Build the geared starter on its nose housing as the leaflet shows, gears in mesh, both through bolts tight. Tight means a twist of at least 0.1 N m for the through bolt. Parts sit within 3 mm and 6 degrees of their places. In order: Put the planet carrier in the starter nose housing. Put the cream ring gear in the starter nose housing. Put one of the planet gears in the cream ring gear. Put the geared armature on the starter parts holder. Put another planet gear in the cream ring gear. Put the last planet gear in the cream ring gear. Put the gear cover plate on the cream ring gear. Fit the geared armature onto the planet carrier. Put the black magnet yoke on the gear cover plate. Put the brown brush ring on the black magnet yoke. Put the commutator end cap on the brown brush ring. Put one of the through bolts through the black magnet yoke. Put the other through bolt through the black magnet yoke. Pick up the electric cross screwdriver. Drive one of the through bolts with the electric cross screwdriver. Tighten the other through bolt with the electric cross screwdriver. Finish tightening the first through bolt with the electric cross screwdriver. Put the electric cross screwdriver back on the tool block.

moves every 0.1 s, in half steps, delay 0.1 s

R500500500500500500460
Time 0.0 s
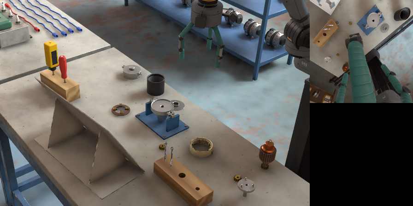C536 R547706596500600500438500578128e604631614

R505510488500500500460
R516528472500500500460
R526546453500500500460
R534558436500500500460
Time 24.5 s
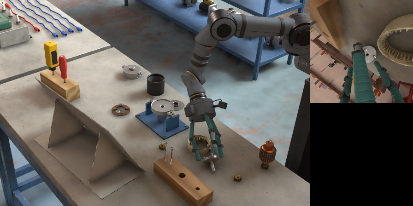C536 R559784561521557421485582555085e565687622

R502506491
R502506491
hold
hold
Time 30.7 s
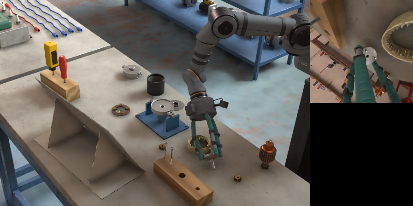C536 R559781560520561423481579558067e566679619

R470458548520486524500
R462454563522486523500
R459456568524484521500
R457462568524482521500
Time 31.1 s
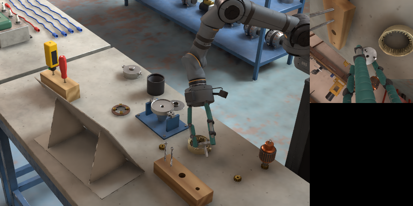C536 R553772571515575436462564567067e571664622

R455464569524482523500
R453466571524482521500
R454466573526482521500
R452468575525482519500
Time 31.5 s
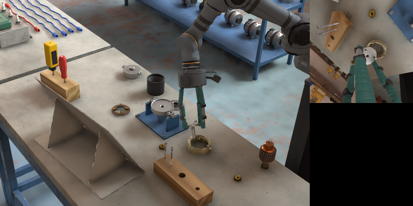C536 R543764586509587452444544570067e575654625

R452470575525482519500
R452472573527480516500
R450474576528480516500
R450478576528480516500
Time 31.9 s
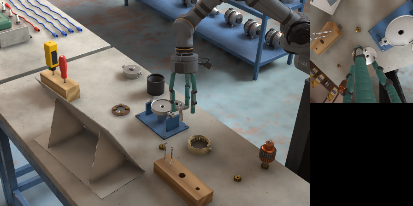C536 R532758602503596471429522567067e577651627

R450482576527478516500
R455496570528480514500
R463512560530480513500
R476524539529478511500
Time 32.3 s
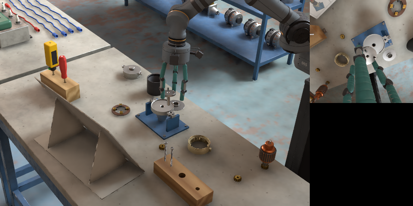C536 R524755616496599488419504559067e577651629

R489526515527480510500
R497518503518488508500
hold
hold
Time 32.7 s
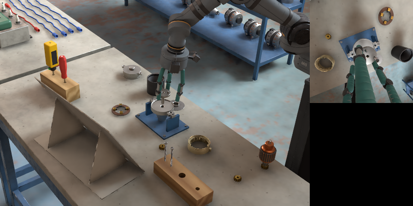C536 R520760621489599505413488547067e576653623

hold
hold
hold
hold
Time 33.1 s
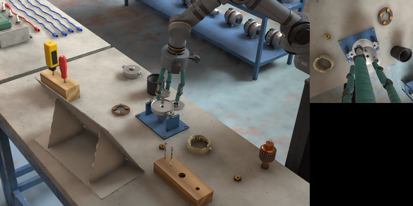C536 R520760621489599505413488547067e576653623

hold
R500510502502500500500
R500522502504500499500
R499530502
